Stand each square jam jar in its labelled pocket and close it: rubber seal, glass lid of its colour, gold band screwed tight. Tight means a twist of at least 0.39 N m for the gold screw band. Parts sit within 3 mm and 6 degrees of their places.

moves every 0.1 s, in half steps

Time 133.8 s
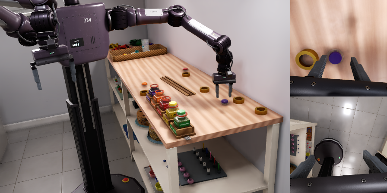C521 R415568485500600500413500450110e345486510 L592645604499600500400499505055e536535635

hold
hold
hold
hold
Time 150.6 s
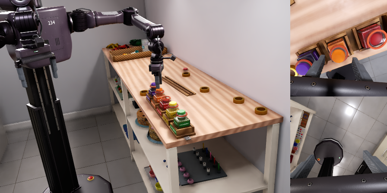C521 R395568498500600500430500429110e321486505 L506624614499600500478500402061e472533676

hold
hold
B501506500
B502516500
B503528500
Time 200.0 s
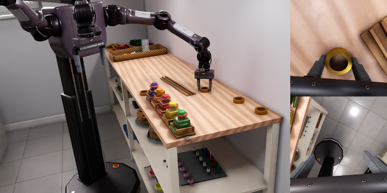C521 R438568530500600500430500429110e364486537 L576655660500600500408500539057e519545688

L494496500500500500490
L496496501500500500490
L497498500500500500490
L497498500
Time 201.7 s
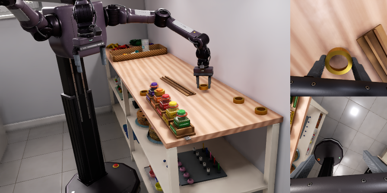C521 R438568530500600500430500429110e363486537 L574648656500600501405500532057e519541691

L458462440500470500500
L455470428500466500500
L454474427500464500500
L454476427499464501500
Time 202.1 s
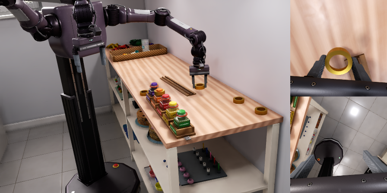C521 R438568530500600500430500429110e364486537 L565641640500600500400500507057e519540691

L454474427499466501500
L453474428500466500500e505498463
L454474427500464500500e507496453
L454476427500464500500
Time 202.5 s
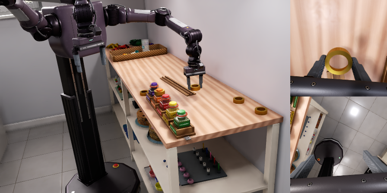C521 R438568530500600500430500429110e364486537 L555636624500600500402500480057e520539684

L454476427500466500500
L454476427500466500500
L455474428500464500500
L455476428500464500500e498492439
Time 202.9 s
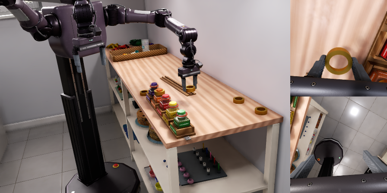C521 R438568530500600500430500429110e364486537 L546631608500600500411500454057e520540675

L455476428499466501500e498480431
L455474428500466500500e494470427
L455474428500464500500e489466425
L454476427500464500500e482464424
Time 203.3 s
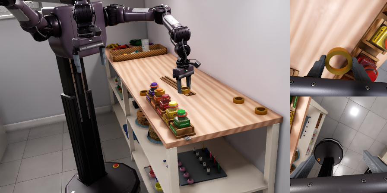C521 R437568530500600500430500429110e363486537 L536626591500600500426500432057e519534661

L455476428500464500500e479466421
L457474430500464500500e474474424
L455476431500464500500e471488427
L454482430500466500500
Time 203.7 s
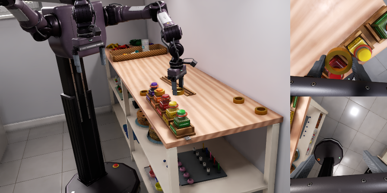C521 R437568530500600500430500429110e363486537 L527621575500600501447500415057e514528646

L455488428499466499500
L460510438499466499500
L468530452500470500500
L481538473499482501500
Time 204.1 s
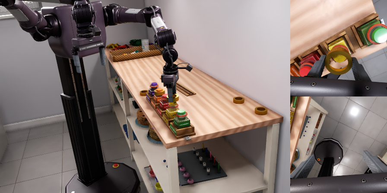C521 R437568530500600500430500429110e363486537 L519625562500600501469501405057e505532632

L494532494
L500518506
hold
hold
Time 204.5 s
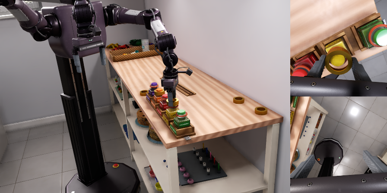C521 R437568530500600500430500429110e363486537 L519629562499600500470500405057e504535631

hold
hold
hold
L500500506
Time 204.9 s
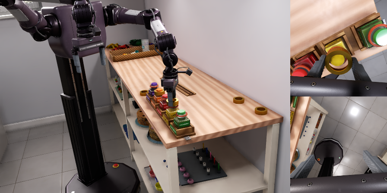C521 R437568530500600500430500429110e363486537 L519629561499600500469500405057e504535631

L501500507
hold
hold
hold
L500504506500490500500
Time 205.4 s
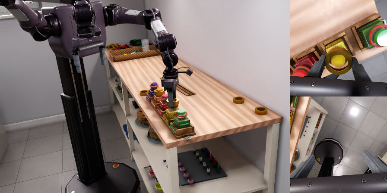C521 R437568530500600500430500429110e363486537 L519629562499600500469500405057e504535631

L500508508500480500500
L499508507500476500500
L499506504500478500500
L499504504500488500500
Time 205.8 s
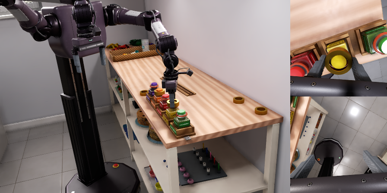C521 R437568530500600500430500429110e363486537 L520631562499600500485500401057e504538631

L497502503
L497506503
L497510506500506500500
L499506504499544499500
